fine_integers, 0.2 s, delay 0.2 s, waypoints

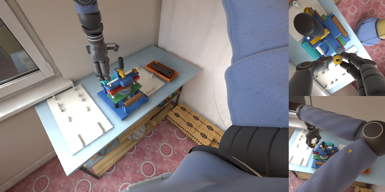R 670 -87 292, 1 0 -100, -91 41 0, 19, tips 0 -22 176, 15 20 178, -15 20 178. Base. Camera 126 -39 716, 59 -28 -76, -44 -90 0
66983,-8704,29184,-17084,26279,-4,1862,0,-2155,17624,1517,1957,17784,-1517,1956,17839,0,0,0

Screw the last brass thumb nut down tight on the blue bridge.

66232,-8420,28951,-17107,26326,111,452,0,-983,17224,1517,1068,17495,-1517,1038,17518,4,12,8
